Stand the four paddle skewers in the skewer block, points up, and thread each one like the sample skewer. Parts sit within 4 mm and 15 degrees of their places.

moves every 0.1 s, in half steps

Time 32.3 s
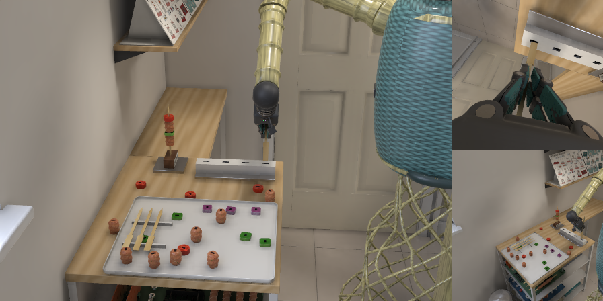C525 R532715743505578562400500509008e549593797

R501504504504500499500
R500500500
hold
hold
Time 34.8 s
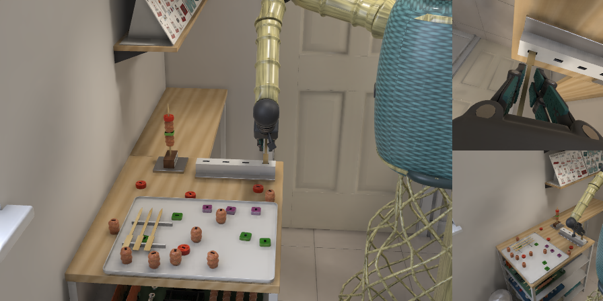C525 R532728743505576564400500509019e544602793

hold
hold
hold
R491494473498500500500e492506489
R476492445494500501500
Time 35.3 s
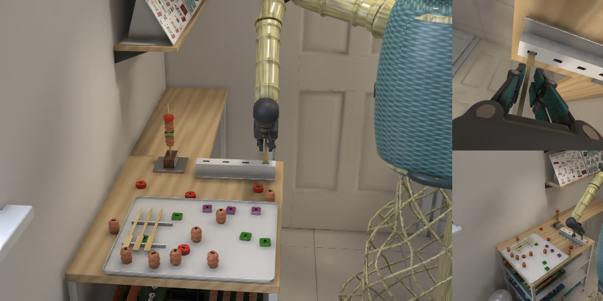C525 R532727742505577564400500509019e543602792

R453498429484500501500
R434506422472500503500
R426510423464500504500
R422512426462500504500e502532514
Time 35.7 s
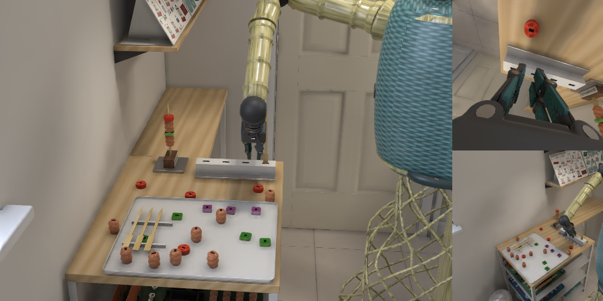C525 R519728725504587549400500509019e541605789

R420514426462500504500
R420514426462500504500
R420514426462500504500
R419514427462500504500
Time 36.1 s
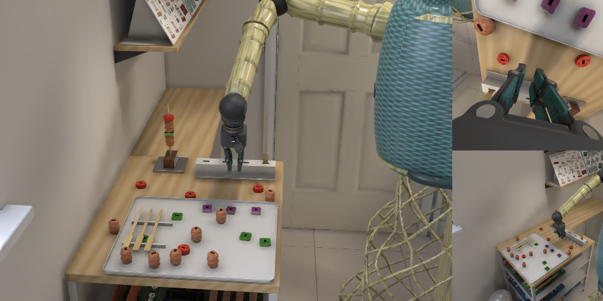C525 R502731709503597525400500509019e540613790

R419514427462500504500
R419514427461500507500e498556502
R420514426461500507500e496564499
R421512428463500506500
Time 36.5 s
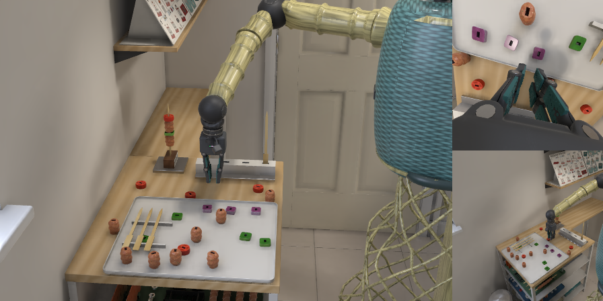C525 R485734693501600498400501509019e539625788

R419510429463500506500
R420516426462500504500
R419514427462500504500
R419514427463500506500
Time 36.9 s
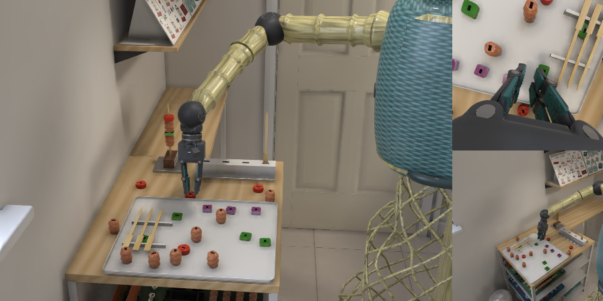C525 R468737677499596471400501509019e536638783

R420512426463500506500
R421512428463502506500
R421512430465502506500
R428512435466502506500
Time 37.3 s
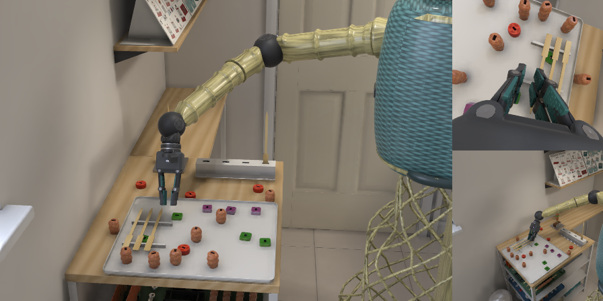C525 R451739662496585447400501509019e535655773

R447510450474502504500
R464506468483502505500
R481502485490502504500
hold
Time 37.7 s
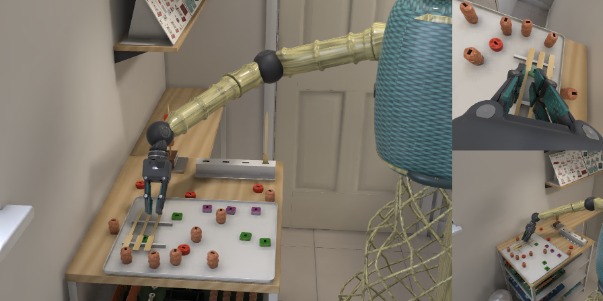C525 R443741654495577436400501509019e534665765

hold
R500500500
R500502500
R500516500
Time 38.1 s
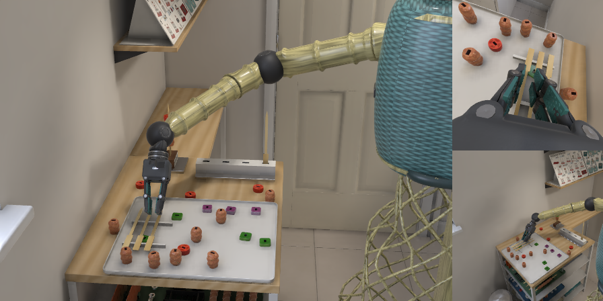C525 R442741654494577436400500510019e535665765

R500534502
R500546502
R500548502
R500538500
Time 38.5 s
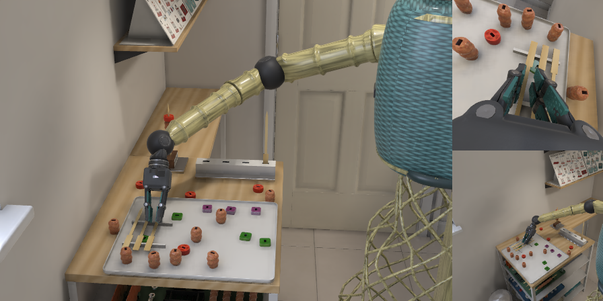C525 R442750655494577436400500510019e535671763

R500526500500500502500
R500510498
hold
hold
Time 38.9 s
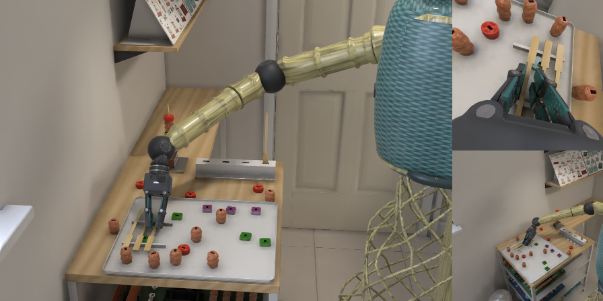C525 R442753654494577436400500510019e536673762

R500500500500500500481
hold
hold
hold
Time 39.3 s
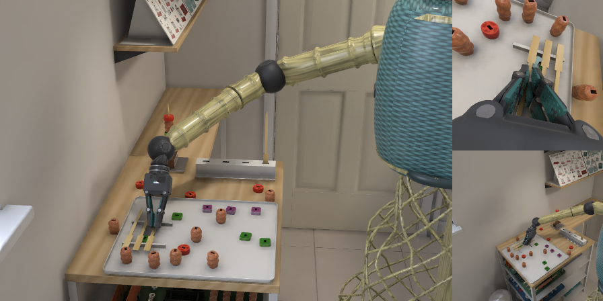C525 R442753655494577436400500510008e536673762

hold
hold
R505472507502500500500
R514444520508500499500
R527426542518500499500
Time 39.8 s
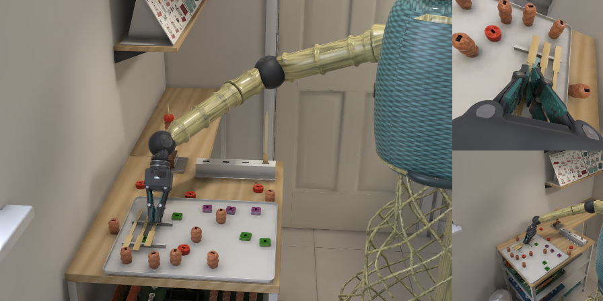C525 R443748656493578438401499510008e535668766

R543430560526498498500
R553436572532498495500
R560448577533498492500
R562454579535500494500
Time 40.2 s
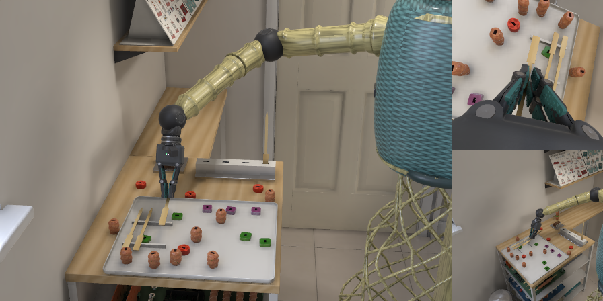C525 R454734671495589456400499510008e536647779

R564458580537500494500
R567460582537498494500e512416536
R568462580539498493500
R568466580539500493500
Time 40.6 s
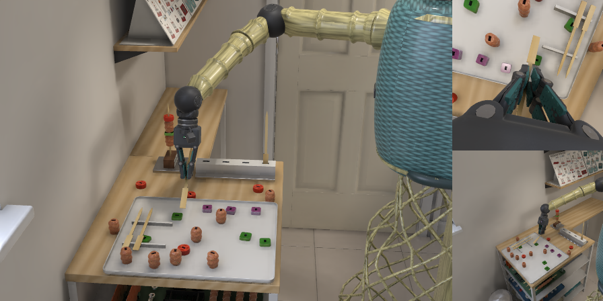C525 R468725688497598481400499509008e538628788

R568466578539500493500
R570470575539500493500
R569472573541500493500
R569474571542500495500e509444503
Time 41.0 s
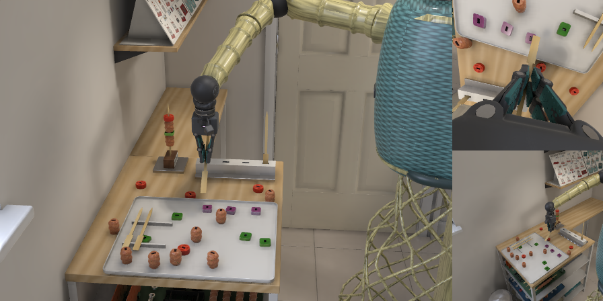C525 R482719704500600509400499509008e541612791

R569476569540500495500e508448501
R569480569539500493500
R567480570539500493500
R566484568541500493500
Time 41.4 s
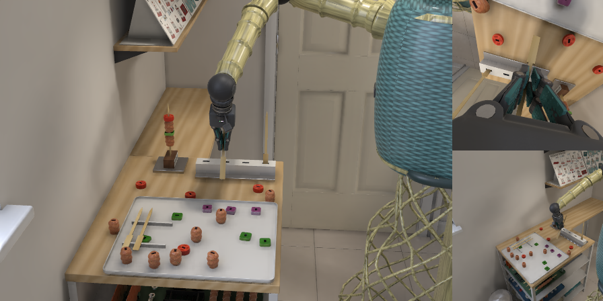C525 R497714719502593536400499509008e543601791

R564488566542502495500
R560496567540502495500
R554502568540500495500e493484483
R544512570537500494500e488500480
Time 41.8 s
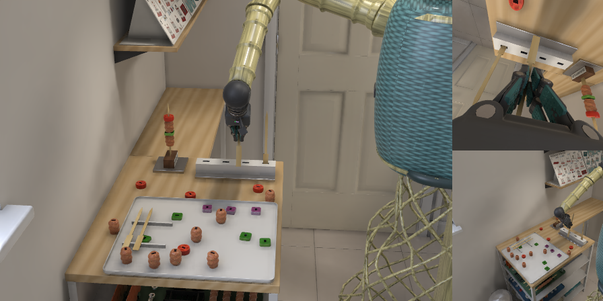C525 R509713734505580560400499509008e543595788

R531520566535500494500e484506476
R519520552528500497500e484510478
R510516535520500499500
R505510517
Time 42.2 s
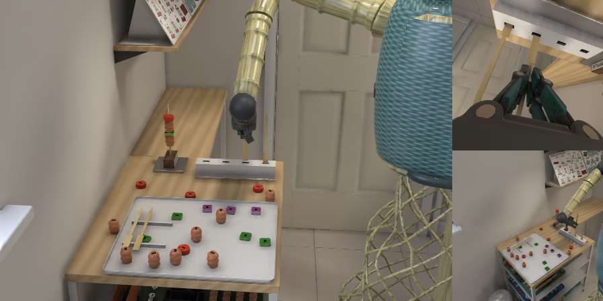C525 R514717745506566575400500509008e540596784

R503504506504500499500
hold
hold
R499508496
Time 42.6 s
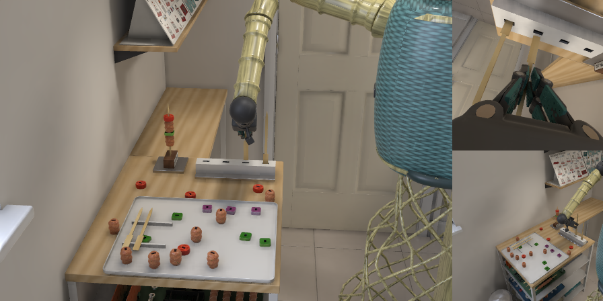C525 R514717746506564576400500509008e540597784

R499516494
R499522496
R500522498
R500528500
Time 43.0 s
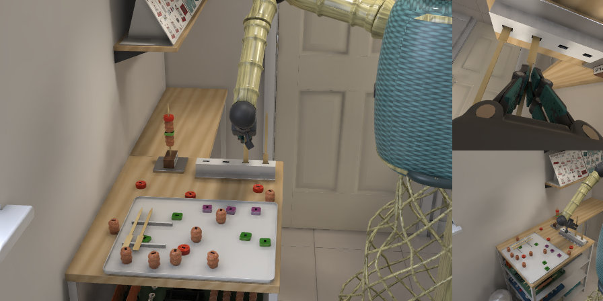C525 R514722745507564576400500509008e538600782

R500534500
R500534500
R500526498
R502514498
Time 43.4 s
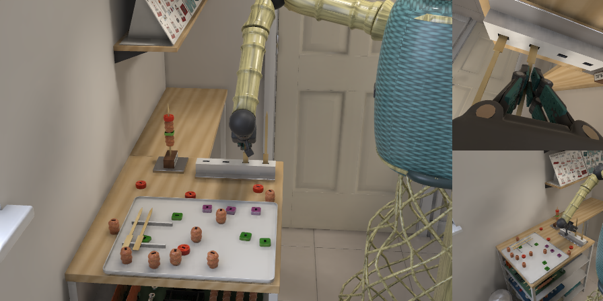C525 R514728745507564576400500509008e536605780

hold
R500502500
hold
R500502500500500500514
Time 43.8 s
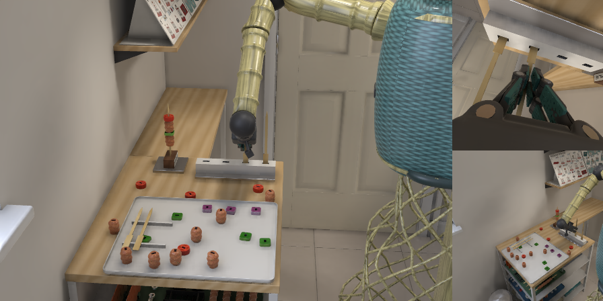C525 R514729745506564577400500508008e536605780

R500502500498500500511
hold
hold
hold
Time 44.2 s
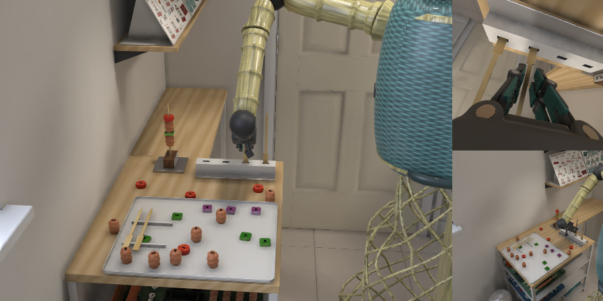C525 R514729745506565576400500508019e536605781

hold
hold
R491494473
R481492446496500501500
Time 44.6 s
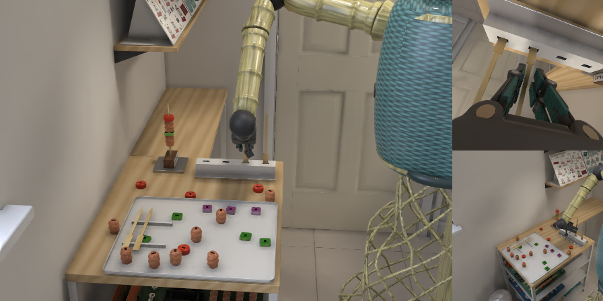C525 R514729744506565576400500508019e535605779

R462496431484500501500e492510487
R447504430470500501500
R440510435464500504500
R440512435462500504500
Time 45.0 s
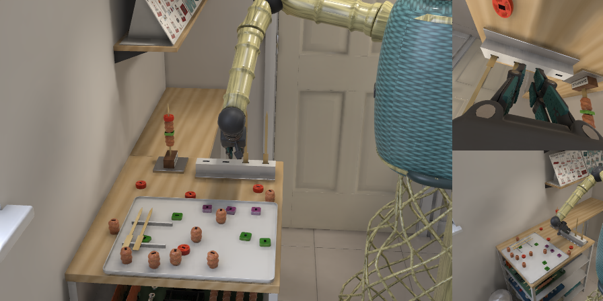C525 R503729729506577563400500509019e534608778

R438512432462500504500
R435510430462500504500
R436512432460500505500
R436512434460500505500e505540517
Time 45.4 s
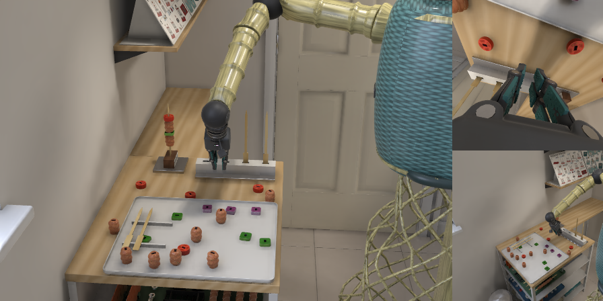C525 R490732714504592540400500509019e535613780

R434512432462500504500e502548512
R433512430462500504500
R433512430461500507500
R436512432461500507500
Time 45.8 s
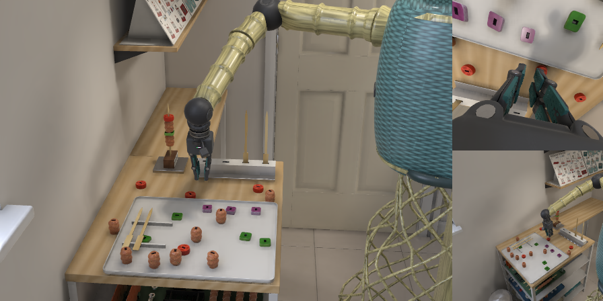C525 R476734699502599513400500509019e534623781

R436512434462500504500
R434512432462500504500
R433510430461500507500
R433510430461500507500
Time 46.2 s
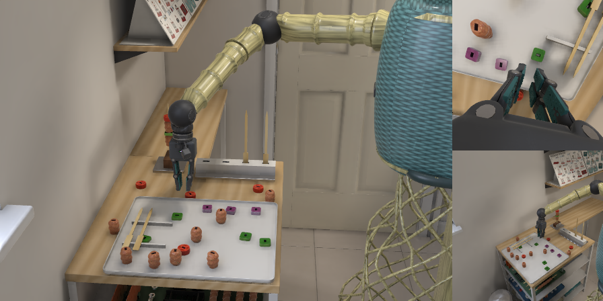C525 R462737684499599486400501509019e533635778

R436510434461500507500
R436510434463500506500
R434510432463500506500
R433510430462502504500
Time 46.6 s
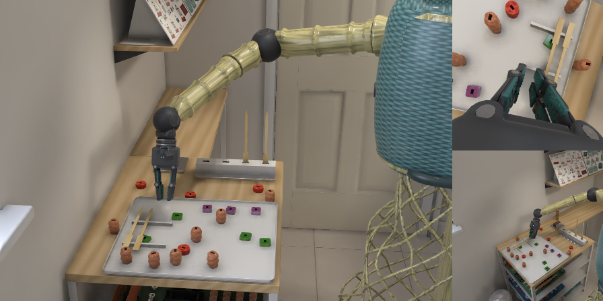C525 R448739669497591460400500509019e533650771

R438512435462502504500
R443510441465502506500
R456508455473502507500
R470504469483502505500
